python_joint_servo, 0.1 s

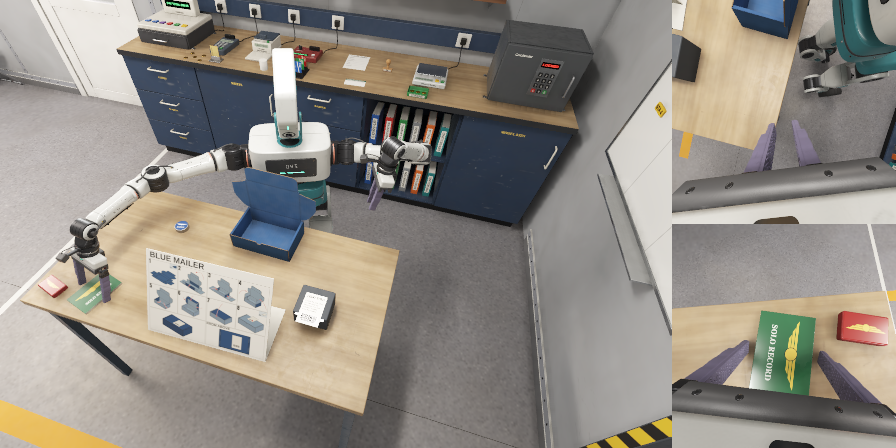R joints 102 65 -104 37 -87 71 9, 523 -732 816, 29 -22 -93, -61 -80 0, 128. L joints 118 66 -77 106 -58 115 -38, 353 296 1002, 0 -18 -98, -100 0 0, 30. Torso joints 194. Base. Camera 1285 27 1952, -66 10 -75, 11 99 3
right.servo_j([1.780, 1.135, -1.819, 0.639, -1.527, 1.244, 0.153])
right.gripper.move(0.128)
left.servo_j([2.055, 1.153, -1.346, 1.850, -1.012, 2.000, -0.659])
left.gripper.move(0.030)
torso.move(0.194)
base.move(0.000, 0.000, 0.000)

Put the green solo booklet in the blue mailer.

right.gripper.move(0.096)
